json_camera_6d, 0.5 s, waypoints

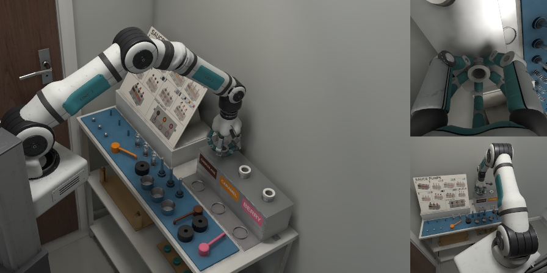R 65 42 1804, -9 76 64, -76 -46 45, 39, tips 0 -27 146, 27 -9 146, 16 22 147, -16 22 146, -25 -8 147. Base. Camera 1330, 9 -76 -64
{"arm": {"position": [0.065, 0.042, 1.804], "rotation": [-0.639, 0.448, -0.625, -0.764, -0.464, 0.448], "gripper": 0.039, "thumb": [0.000, -0.027, 0.146], "index": [0.027, -0.009, 0.146], "middle": [0.016, 0.022, 0.147], "ring": [-0.016, 0.022, 0.146], "little": [-0.025, -0.008, 0.147]}, "base": [0.000, 0.000, 0.000]}

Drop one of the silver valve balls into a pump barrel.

{"arm": {"position": [0.009, 0.016, 1.768], "rotation": [-0.639, 0.449, -0.624, -0.764, -0.464, 0.449], "gripper": 0.037, "thumb": [0.000, -0.026, 0.146], "index": [0.025, -0.009, 0.146], "middle": [0.016, 0.022, 0.147], "ring": [-0.016, 0.022, 0.146], "little": [-0.025, -0.008, 0.146]}, "base": [0.000, 0.000, 0.000]}
